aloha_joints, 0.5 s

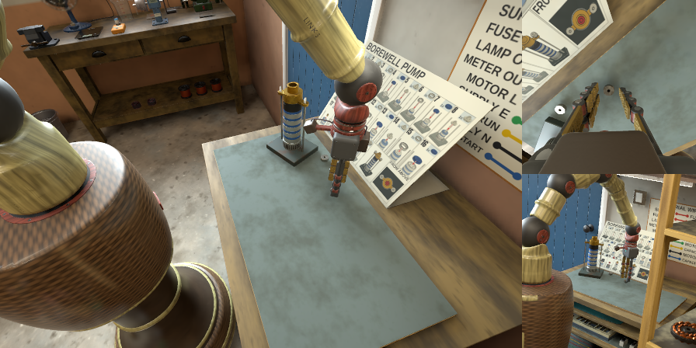R joints 28 35 29 77 1 39 26, 605 -298 51, 0 0 -100, -81 -59 -1, 43. Torso joints 299. Base. Camera 218 -561 555, 36 59 -72, 81 -58 -8
[0.483, 0.606, 0.511, 1.336, 0.009, 0.681, 0.452, 0.32, 0.299, 0.000, 0.000, 0.000]

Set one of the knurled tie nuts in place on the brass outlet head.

[0.483, 0.624, 0.519, 1.329, 0.010, 0.660, 0.452, 0.28, 0.299, 0.000, 0.000, 0.000]
